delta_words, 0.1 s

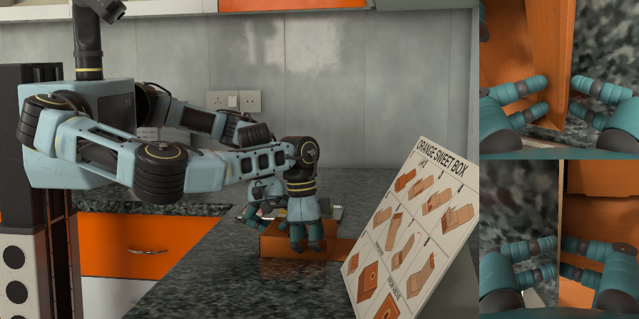R 136 417 1261, 11 99 -2, 24 0 97, 0, tips 19 -6 106, 19 5 107, -19 4 107, -19 -7 106. L 74 404 1397, 20 98 -6, -94 21 27, 24, tips 19 20 109, 19 -20 109, -19 -21 109, -19 20 109. Base. Camera 1283, 0 16 99, 100 2 0

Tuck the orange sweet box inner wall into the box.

R down 2 tipaway 0t500509494i500483482m500484483r500517485 L left 1 down 4 near 1 tipaway 1 tipleft 4 close 1t500500500i500500500m500500501r500500500
